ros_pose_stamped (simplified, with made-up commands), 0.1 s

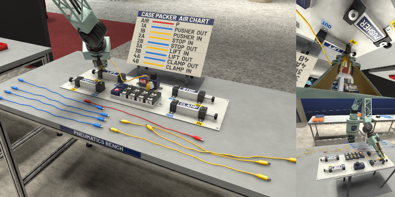R 1121 -21 83, 62 36 -70, -50 86 0, 12. Camera 128 -725 567, 80 34 -49, 41 -91 3
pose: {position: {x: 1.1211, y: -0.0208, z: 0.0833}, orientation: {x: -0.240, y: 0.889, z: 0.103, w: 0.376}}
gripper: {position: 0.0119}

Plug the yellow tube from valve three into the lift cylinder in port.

pose: {position: {x: 1.1211, y: -0.0209, z: 0.0752}, orientation: {x: -0.240, y: 0.890, z: 0.101, w: 0.374}}
gripper: {position: 0.0002}
